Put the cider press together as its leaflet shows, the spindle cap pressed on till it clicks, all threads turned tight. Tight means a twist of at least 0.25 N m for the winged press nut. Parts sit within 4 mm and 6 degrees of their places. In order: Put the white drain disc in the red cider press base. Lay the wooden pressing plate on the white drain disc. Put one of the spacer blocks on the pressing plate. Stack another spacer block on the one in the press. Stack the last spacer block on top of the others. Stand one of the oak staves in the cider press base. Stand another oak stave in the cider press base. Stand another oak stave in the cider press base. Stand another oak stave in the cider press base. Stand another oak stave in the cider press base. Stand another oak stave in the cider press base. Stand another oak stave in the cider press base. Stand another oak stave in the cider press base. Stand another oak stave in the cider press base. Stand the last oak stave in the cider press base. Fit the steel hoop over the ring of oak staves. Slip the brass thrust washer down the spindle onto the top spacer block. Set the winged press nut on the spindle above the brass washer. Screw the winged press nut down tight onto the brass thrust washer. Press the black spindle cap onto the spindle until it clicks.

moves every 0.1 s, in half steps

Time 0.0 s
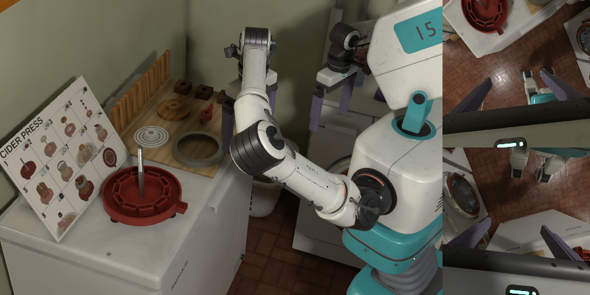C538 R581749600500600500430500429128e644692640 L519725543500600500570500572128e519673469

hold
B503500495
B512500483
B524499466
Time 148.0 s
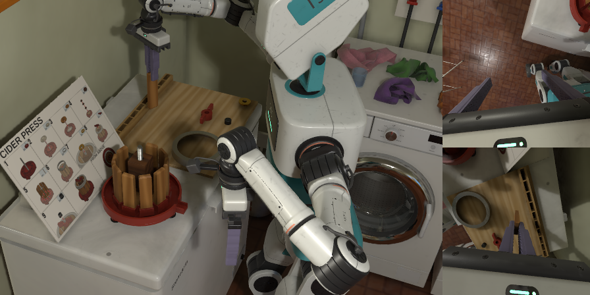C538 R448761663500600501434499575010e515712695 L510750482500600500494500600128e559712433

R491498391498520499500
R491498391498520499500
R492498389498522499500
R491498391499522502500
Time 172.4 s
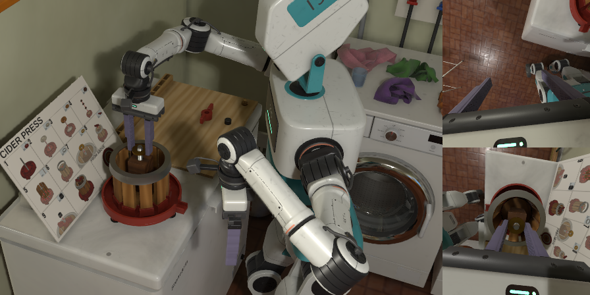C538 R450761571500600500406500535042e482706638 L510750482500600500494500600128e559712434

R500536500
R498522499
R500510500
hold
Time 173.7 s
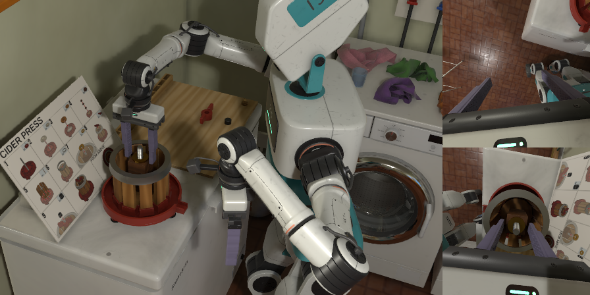C538 R450766571500600500406500535062e481708639 L510750482500600500494500600128e559712434

R511462532
R523466563
R531474585
R536484596501504498500
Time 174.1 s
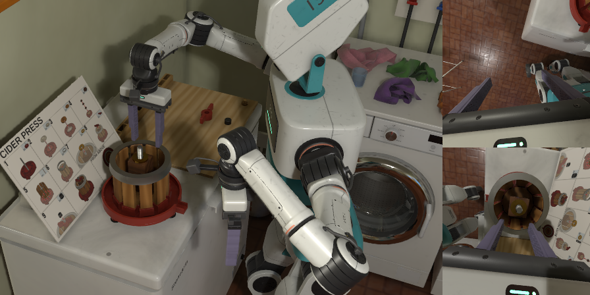C538 R454759583499600500406500535062e484705651 L510750482500600500494500600128e559713434

R537496598501506498500
R539504599501506498500
R539514597501508498500
R538526594501508498500e554514588
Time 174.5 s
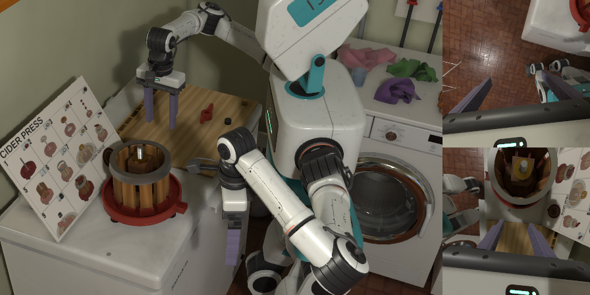C538 R462759604499600499408500539062e493708671 L510750482500600500494500600128e559713434

R536534594501508498500e558522583
R536538594501508498500e564526579
R537540592501508498500e569528572
R538540590503510499500
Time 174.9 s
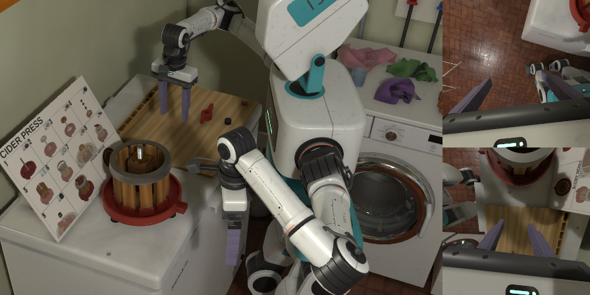C538 R470767624500600499411500545062e507713689 L510750482500600500494500600128e559713434

R535538591503510499500
R535538591501508498500
R537540592501508498500
R538540590500508500500
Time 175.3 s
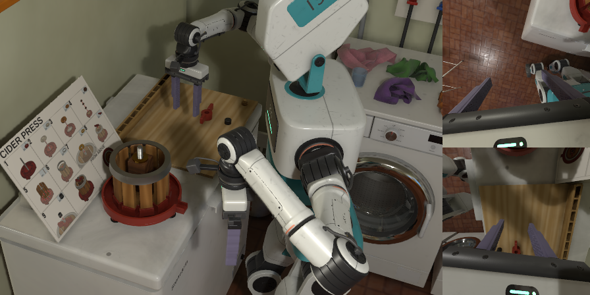C538 R478776644500600499414500551062e526720702 L510750482500600500494500600128e559713434

R536538589500508500500
R535538591503508499500
R534540588503506499500
R532542583500506500500
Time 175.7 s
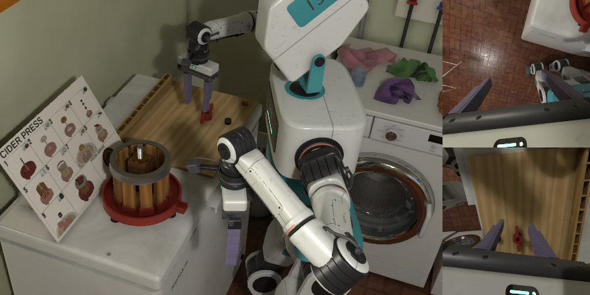C538 R486785664500600500417500555062e547725707 L510750482500600500494500600128e559713434

R532544579
R529544574502504501500
R524538561
R516528543e531508497 Le500498500
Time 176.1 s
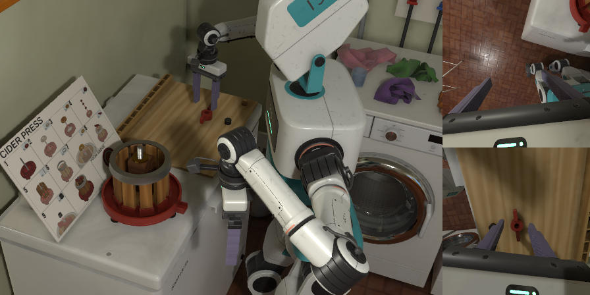C538 R492794679499600500418500558062e562725708 L510750482500600500494500600128e559713434

R510518525
hold
R502502501501500498500
hold
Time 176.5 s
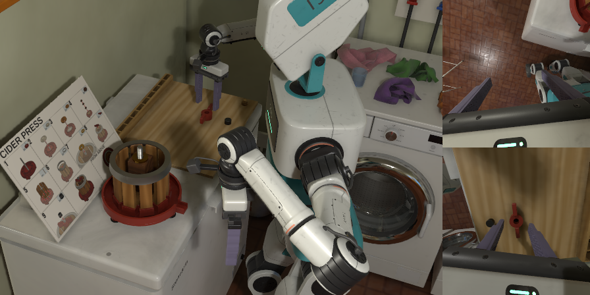C538 R493796683500600500418500558062e564727708 L510750482500600500494500600128e559712434

hold
R500514500
R500530500
R500540500500502500500
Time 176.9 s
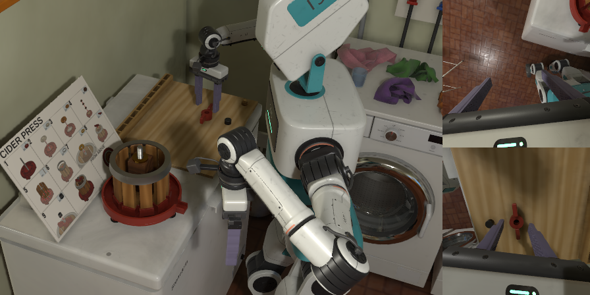C538 R493799683500600500418500558062e564726708 L510750482500600500494500600128e559712434

R500540500
R500534500
R500526500
R500514500
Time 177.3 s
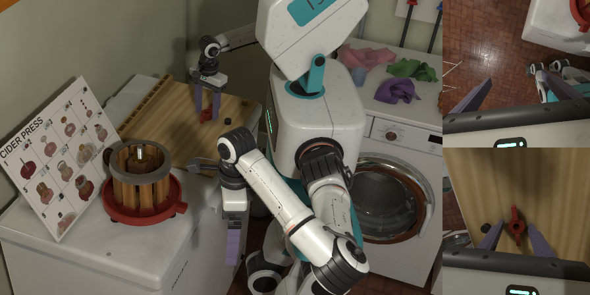C538 R493807683500600500419500558062e563726708 L510750482500600500494500600128e559712434

hold
hold
R500500500500500500460
R500500500500500500460
R500500500500500500460
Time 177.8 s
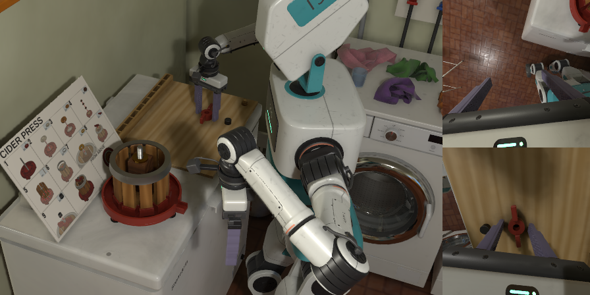C538 R493807683500600500419500558054e563726708 L510750482500600500494500600128e559712434

hold
R500500500500500500460
R500500500500500500490
R500496500500500500490
R500478500500500500490
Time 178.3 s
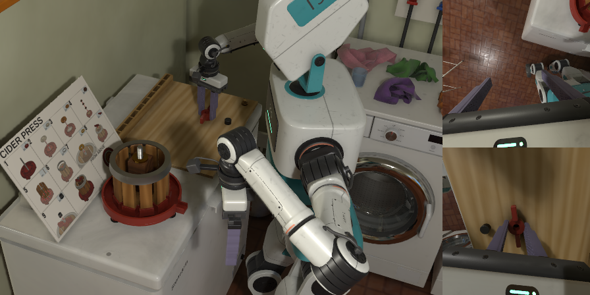C538 R494807683500600500419500558038e563726708 L510750482500600500494500600128e559712434

R499454497
R495430485500498500500
R486414469500494500500
R477422444500492500500
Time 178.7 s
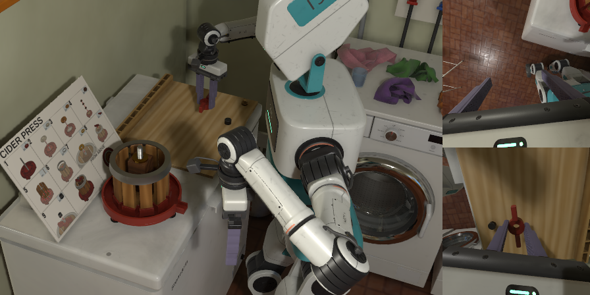C538 R491791678500600500417500556038e562726708 L510750482500600500494500600128e559712434

R470438424500490500500
R466448412500486500500
R465452409500486500500
R465454409500488500500
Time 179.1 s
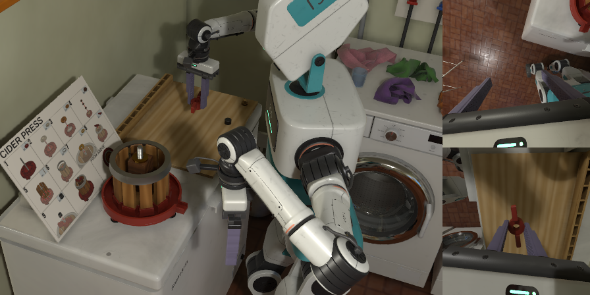C538 R484780659500600501412500548038e544724707 L510750482500600500494500600128e559712434

R465454409498488499500
R463454408498486499500e404470467
R463454408500486500500
R462452410499488502500
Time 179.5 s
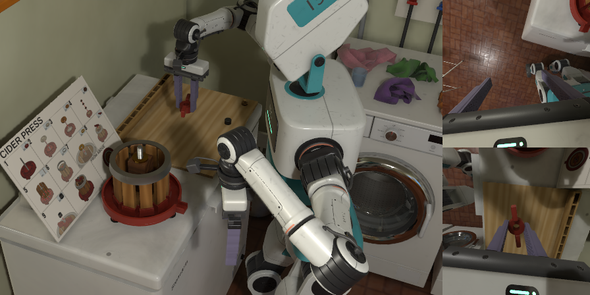C538 R476771639501600501408500539038e522718700 L510750482500600500494500600128e559712434

R465452409499488502500
R467452410499486502500
R465454409500486500500
R465454409498486499500
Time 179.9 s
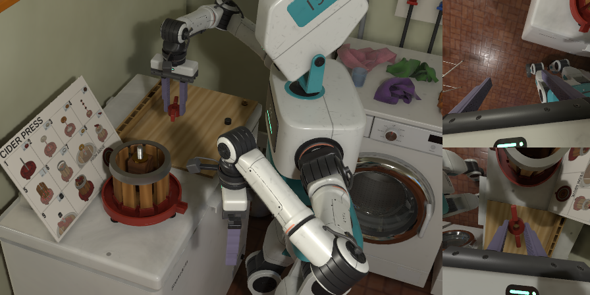C538 R469761619501600501405501530038e504711686 L510750482500600500494500600128e559712434

R464454411497488501500
R465456409499488502500e449466422
R465460409499488502500e459452418
R466468412499490502500e469452419
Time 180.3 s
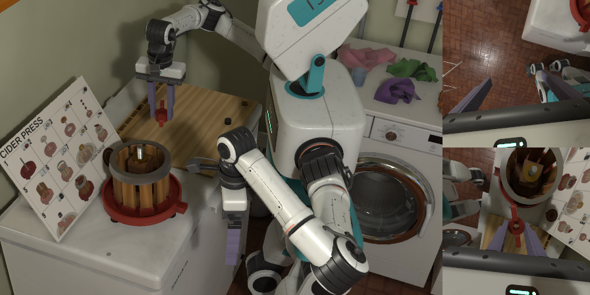C538 R461752600501600500402501521038e492703668 L510750482500600500494500600128e559712434

R467478414499494502500e473468421
R467492419499496502500e473484421
R468500423
R469506426
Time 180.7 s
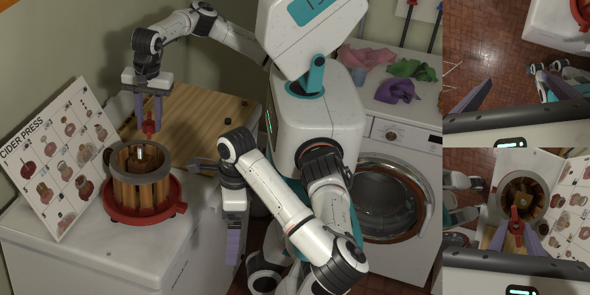C538 R454750582501600500402500519038e486699650 L510750482500600500494500600128e559712434

R471508431
R477508444
R485506462
R492502482
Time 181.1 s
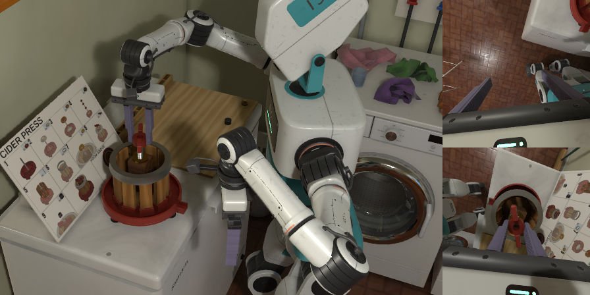C538 R450752571500600500402500519038e483699637 L510750482500600500494500600128e559712434

hold
hold
hold
R500510500
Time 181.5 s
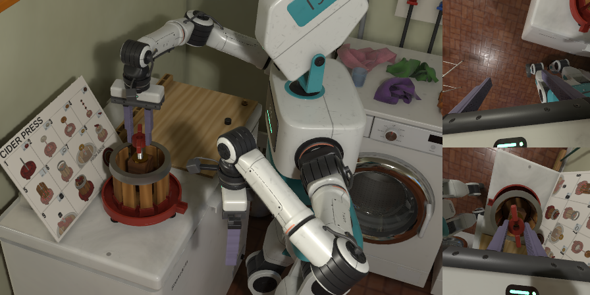C538 R449752571500600500402500519038e483699636 L510750482500600500494500600128e559712434

R500520500
R499524502
R499522502
R502522501
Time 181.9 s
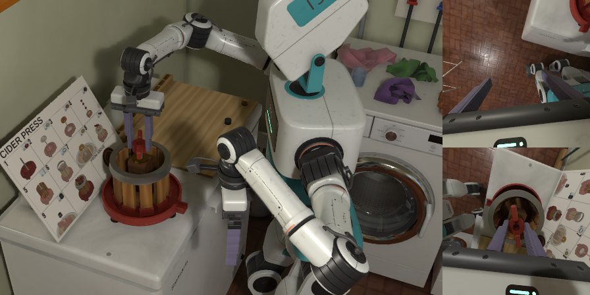C538 R449758571500600500402500519038e483702637 L510750482500600500494500600128e559712434

R500518500500502500500
R500510500500514500500
R500502500500530500500
R500500500500552500500
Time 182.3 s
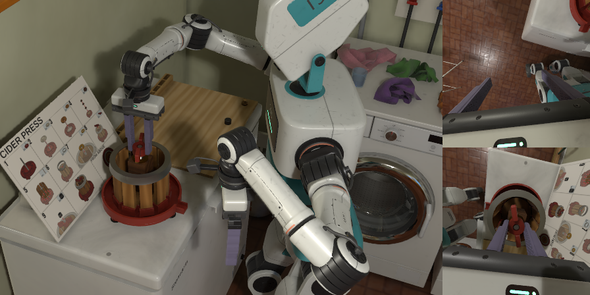C538 R449760571500600500406500534038e482703638 L510750482500600500494500600128e559712434

R500500500500574500500
R500502500500592500500
R501502498500602500500
R501502498500608500500e507482498
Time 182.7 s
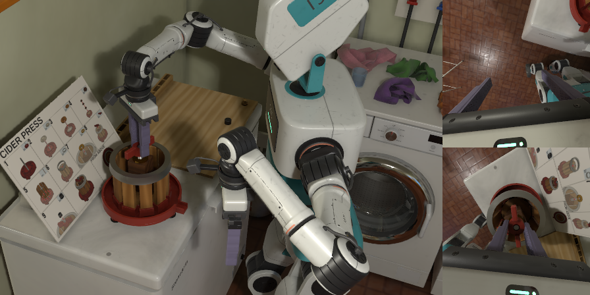C538 R450760571500600500451500587038e483701638 L510750482500600500494500600128e559712434

R501502498500606500500
R500502500500598500500
R500500500500582500500
R500500500500550500500
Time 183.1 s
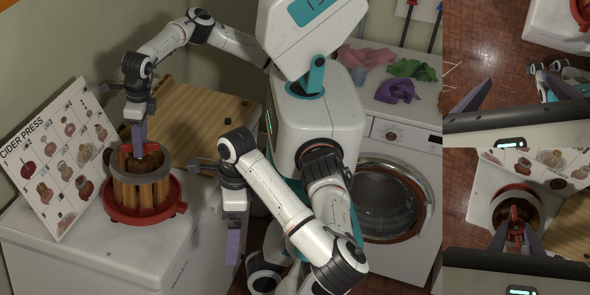C538 R450760571500600500515500599038e484698637 L510750482500600500494500600128e559713434

hold
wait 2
R500502500500500500540
R500502500500500500540
R500502500500500500540
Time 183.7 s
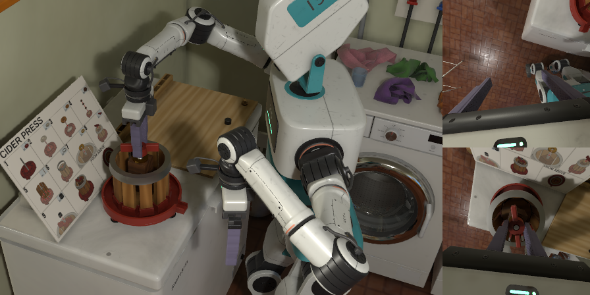C538 R450760571500600500518500598040e484697637 L510750482500600500494500600128e559712434

R500502500500500500540
R500500500500500500540
R500500500500500500540
R500500500500500500535
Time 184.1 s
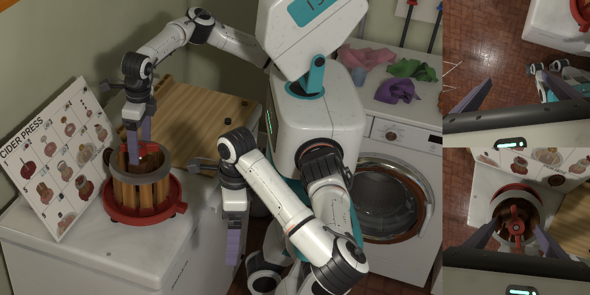C538 R450760571500600500518500598108e484698637 L510750482500600500494500600128e559712434

hold
hold
hold
R513498484500498500500
R536498456500492500500
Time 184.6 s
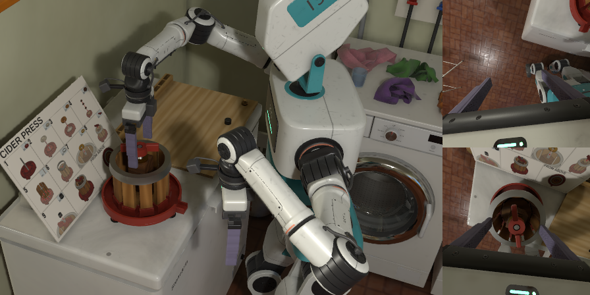C538 R451760569500600500518500598121e484697636 L510750482500600500494500600128e559712434

R548498431500488500500
R543498416500486500500
R520500411500484500500
R490502415500482500500
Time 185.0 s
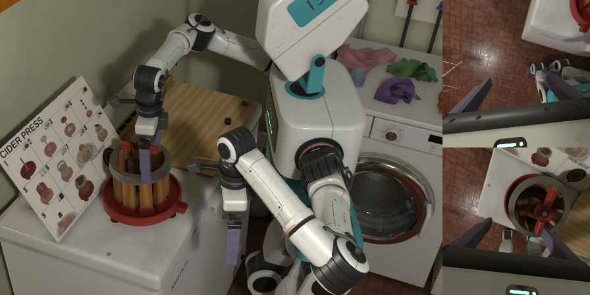C538 R459760553500600500508500600122e485697623 L510750482500600500494500600128e559712434

R460502433500482500500
R435502462497482501500
R425502499497484501500
R432502538499484502500
